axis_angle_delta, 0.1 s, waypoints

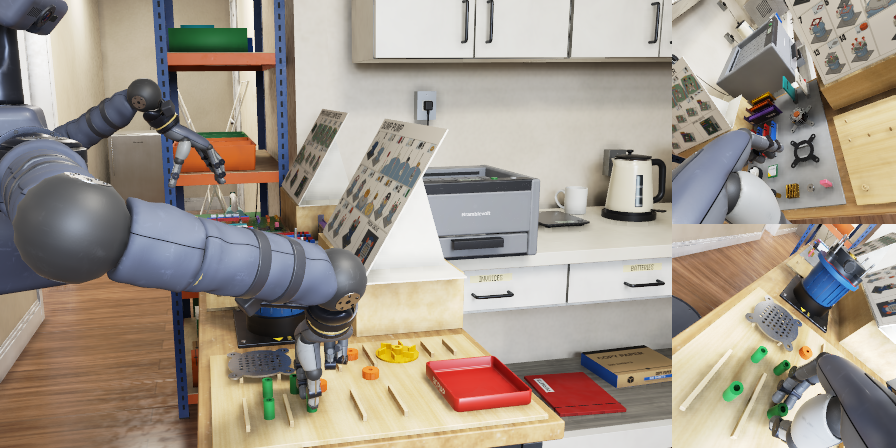R 357 -410 33, 0 1 -100, 37 93 1, 13, tips 15 35 124, 24 62 125, 6 63 125, -10 43 57, -21 42 52. L 471 305 240, 0 0 -100, -100 0 0, 96, tips 15 12 123, 21 -106 124, 4 -106 125, -13 -107 122, -28 -104 102. Base. Camera -62 -1149 446, 52 83 -20, 85 -53 -1

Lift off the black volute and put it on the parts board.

right position: 0.0 0.0 0.1; gripper: 1.5; thumb: 0.0 0.1 0.0; index: -0.1 0.1 0.0; middle: -0.1 0.2 0.0; ring: 0.0 0.0 -0.1; little: 0.0 -0.1 0.0
left position: 0.0 -0.1 -0.1
base: 0.0 0.0 0.0
